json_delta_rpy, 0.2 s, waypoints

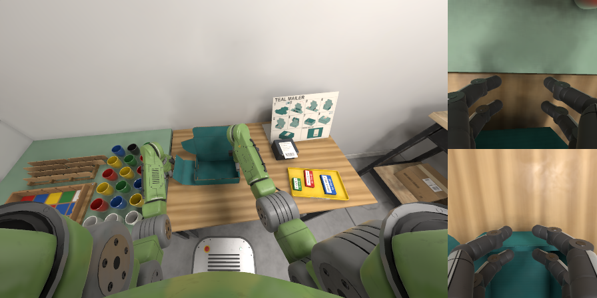R 505 -90 97, 1 -13 -99, -100 -6 0, 25, tips 18 -20 147, 18 21 147, -18 21 147, -18 -20 147. L 505 307 39, 20 2 -98, 96 19 20, 54, tips 19 35 146, 18 -35 147, -18 -35 147, -18 35 146. Base. Head 0 54. Camera 101 1 801, 58 0 -81, 0 -100 0

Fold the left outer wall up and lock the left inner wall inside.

{"right": {"position": {"x": -1.1, "y": -0.9, "z": -10.0}, "rotation": {"roll": -0.6, "pitch": 0.3, "yaw": -0.2}, "thumb": {"thumb_x": 0.0, "thumb_y": 0.7, "thumb_z": 0.0}, "index": {"index_x": 0.0, "index_y": 0.1, "index_z": -0.1}, "middle": {"middle_x": 0.0, "middle_y": -3.4, "middle_z": 0.3}, "ring": {"ring_x": 0.0, "ring_y": -6.8, "ring_z": 2.0}}, "left": {"position": {"x": 1.3, "y": -5.7, "z": 1.1}, "rotation": {"roll": 0.0, "pitch": 0.0, "yaw": 1.3}, "thumb": {"thumb_x": -0.1, "thumb_y": -0.5, "thumb_z": 0.0}, "index": {"index_x": 0.0, "index_y": -0.1, "index_z": -0.1}, "middle": {"middle_x": 0.0, "middle_y": -0.3, "middle_z": 0.1}, "ring": {"ring_x": 0.0, "ring_y": 0.4, "ring_z": 0.0}}}
